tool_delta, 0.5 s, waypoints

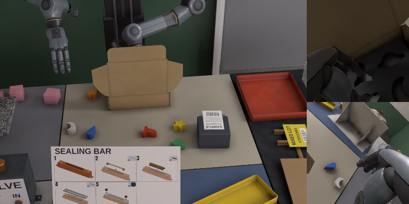R -371 995 1544, 0 100 0, 21 0 -98, 96, tips 17 -13 122, 29 106 123, 6 107 125, -18 107 121. L -93 1184 1651, 0 100 -1, -32 1 95, 23, tips 17 -19 123, 26 -73 125, 6 -43 74, -13 -40 66. Base. Camera 1256, -1 61 79, 100 2 0

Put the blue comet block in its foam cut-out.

R500500500t500500500i500500500r500500500 L500500467500500500500t500500500i500500500m500500500r500500500 B500500500
